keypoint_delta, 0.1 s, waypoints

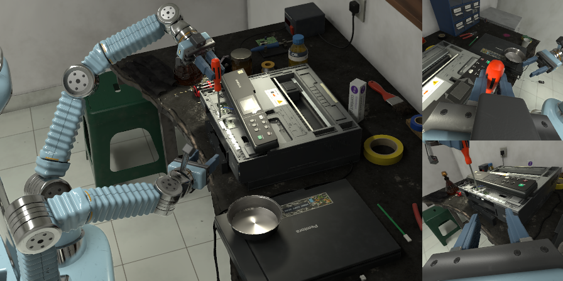R -96 1134 1377, 41 24 88, 91 0 -42, 48. L -60 1015 1604, 55 39 -74, -80 0 -59, 24. Camera 1298, -4 62 79, 100 7 0

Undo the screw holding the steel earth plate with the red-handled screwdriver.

R500499500500503499500501500 L510507507499499504463500472
